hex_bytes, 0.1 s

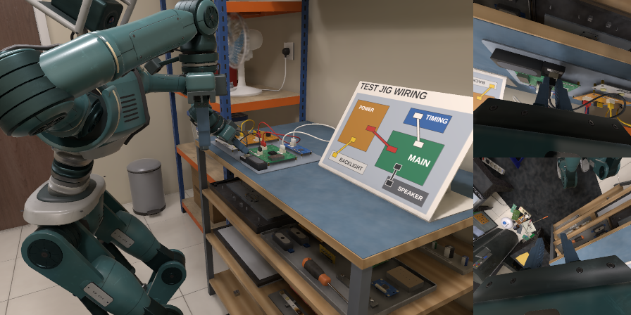R -68 180 636, 0 100 0, -10 0 99, 33. L 10 380 1155, 64 72 26, -43 6 90, 13. Base. Camera 424, -1 33 94, 100 4 0

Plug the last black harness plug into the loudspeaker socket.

800800800800800800B3A8007FC8007A6806850FF9800800800
